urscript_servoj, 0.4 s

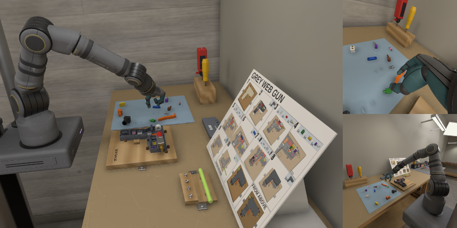R joints 49 26 50 111 29 33 -41, 487 86 75, -21 38 -90, 92 39 -6, 15, tips 13 20 104, 12 59 105, 5 36 62. Torso joints 526. Base. Camera 477 -1007 535, 6 91 -42, 99 -10 -6
servoj([0.8565, 0.4532, 0.8747, 1.9354, 0.5101, 0.5771, -0.7214])
rq_move(207)
set_thumb([0.013, 0.020, 0.104])
set_index([0.012, 0.059, 0.105])
set_middle([0.005, 0.036, 0.062])
set_torso([0.526])
set_base([0.000, 0.000, 0.0000])

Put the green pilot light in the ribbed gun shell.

servoj([1.1386, 0.2159, 1.2776, 2.3288, 1.1164, -0.1058, -0.4735])
rq_move(206)
set_middle([0.005, 0.037, 0.062])
set_base([0.000, 0.000, -0.0001])
